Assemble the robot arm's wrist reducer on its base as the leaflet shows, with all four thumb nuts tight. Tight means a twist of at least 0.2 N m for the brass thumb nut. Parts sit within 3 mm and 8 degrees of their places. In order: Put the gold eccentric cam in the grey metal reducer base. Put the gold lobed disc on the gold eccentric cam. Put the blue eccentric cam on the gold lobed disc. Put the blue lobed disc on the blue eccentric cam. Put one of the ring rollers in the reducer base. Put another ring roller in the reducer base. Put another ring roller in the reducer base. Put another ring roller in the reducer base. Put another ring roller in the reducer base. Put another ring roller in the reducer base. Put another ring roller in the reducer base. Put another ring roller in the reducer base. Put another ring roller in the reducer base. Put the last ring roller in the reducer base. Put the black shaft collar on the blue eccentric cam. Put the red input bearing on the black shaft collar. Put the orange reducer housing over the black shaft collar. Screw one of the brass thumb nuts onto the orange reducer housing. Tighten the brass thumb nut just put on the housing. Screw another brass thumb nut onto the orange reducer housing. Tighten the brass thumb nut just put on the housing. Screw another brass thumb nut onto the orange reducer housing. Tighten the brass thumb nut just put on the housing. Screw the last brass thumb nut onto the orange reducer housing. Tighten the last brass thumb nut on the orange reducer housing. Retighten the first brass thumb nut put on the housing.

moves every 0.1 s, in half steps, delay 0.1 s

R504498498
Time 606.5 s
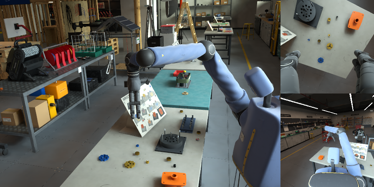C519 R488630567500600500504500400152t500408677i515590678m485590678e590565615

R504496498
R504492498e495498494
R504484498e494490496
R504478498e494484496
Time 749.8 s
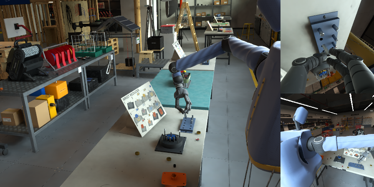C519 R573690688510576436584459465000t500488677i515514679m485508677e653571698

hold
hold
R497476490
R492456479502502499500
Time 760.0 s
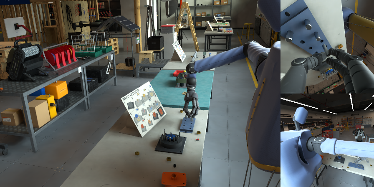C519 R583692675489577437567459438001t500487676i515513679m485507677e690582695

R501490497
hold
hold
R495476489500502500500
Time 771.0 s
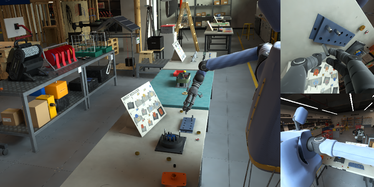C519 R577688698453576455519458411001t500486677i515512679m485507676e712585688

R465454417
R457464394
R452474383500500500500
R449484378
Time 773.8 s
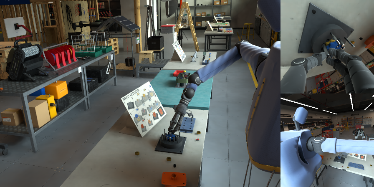C519 R542692621453576456517459410001t500486676i515512679m485507676e675581698

R498500496
R501502497
R504504498
hold
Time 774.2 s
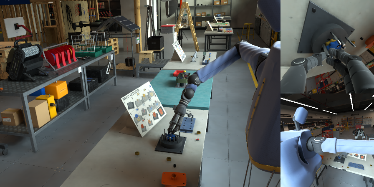C519 R542693621453576456517459410001t500486676i515512679m485507676e674581698

R502498499
hold
hold
R501500497t500507497i500491497m500498500
R501502497t500508497m500496499
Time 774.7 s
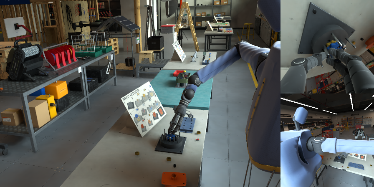C519 R542693621452576456517459410001t500486676i515512679m485507676e674581698

Rt500503499i500497499m500499500
Rt500499500i500501500m500502500
Rt500497500i500502500m500505500
R501500497t500496500i500503500m500506500
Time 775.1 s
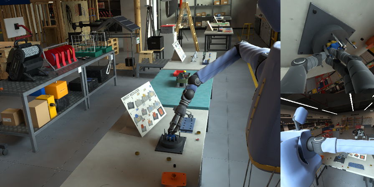C519 R542694621452576456517459410001t500486677i515513679m485506676e674581698

Rt500496500i500504500m500505501
Ri500504500
Rt500499500i500504500m500502500
Ri500502500
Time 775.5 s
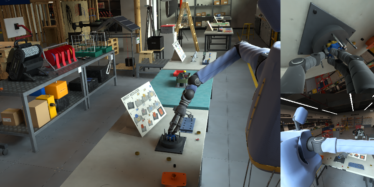C519 R542694621453576456517459410009t500482677i515516679m485511676e674581698

R501492497m500503501
R501486497i500499500m500504501
R501478497
R504470498
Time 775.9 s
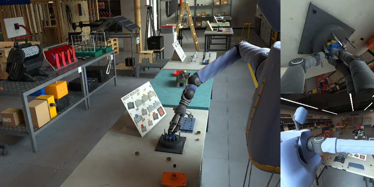C519 R542693621452576456517459410012t500481677i515518679m485514677e675581698

R508464507501498497500m500501501
R517462520503496496500m500501501
R532464545504492496500
R547470566506488495500
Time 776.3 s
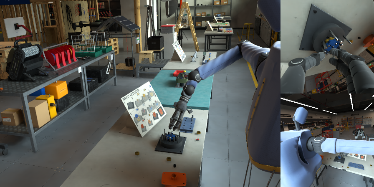C519 R544686624454577456518460410013t500481677i515518679m485517678e679581697

R559480585510486493500
R563488594511484490500
R563496598511482490500
R563502598510482488500
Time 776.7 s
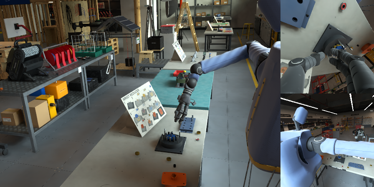C519 R554682638460581457524464410013t500482677i515517679m485517678e693582694

R566508599510482488500
R565510597510482488500
R567518596510480488500
R563524594511482490500
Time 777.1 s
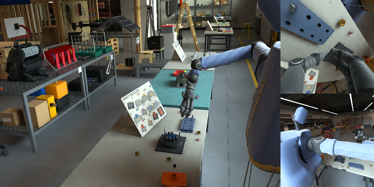C519 R570684662473586458534468412013t500482677i515517679m485517678e700582693

R557530586509484491500
R549534570509486491500
R532538546507490492500
R520534526504494496500
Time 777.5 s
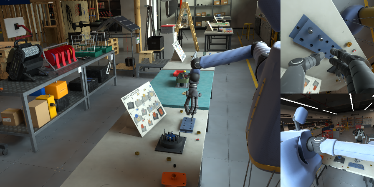C519 R582691681482590460543470415013t500482677i515517679m485517678e700582692

R510522511
hold
R502496499502500499500
R501496497
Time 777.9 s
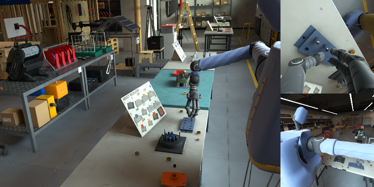C519 R585696685485591461544471415013t500482677i515517679m485517678e699582693

hold
R501504497
R503510496
R503516496
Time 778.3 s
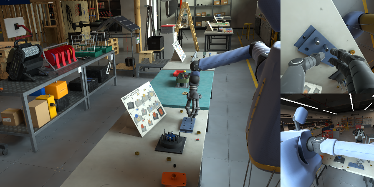C519 R585696685485591461544471415013t500482677i515517679m485517678e698582693

R501518497
R501512497
R501506497
hold
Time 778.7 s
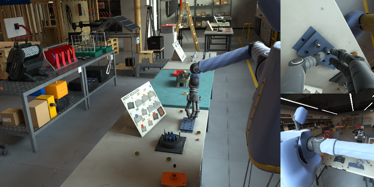C519 R585700684486591461544471415013t500482677i515517679m485517678e697582693

hold
R501498497t500504500i500495500m500495500
Rt500505500i500494500m500494500
Rt500505500i500494500
